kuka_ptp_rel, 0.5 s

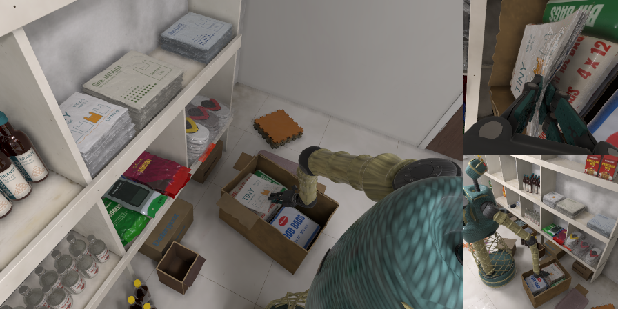R joints 44 30 1 49 -36 63 -70, 497 -635 308, 78 3 -62, -62 -2 -78, 7. Torso joints 708. Camera 273 350 1782, 31 -57 -76, -83 -55 8

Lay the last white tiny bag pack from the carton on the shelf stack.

PTP_REL {A1 2.23, A2 0.90, A3 0.17, A4 3.22, A5 -0.94, A6 0.76, A7 -1.26}
GRIP(0.3)
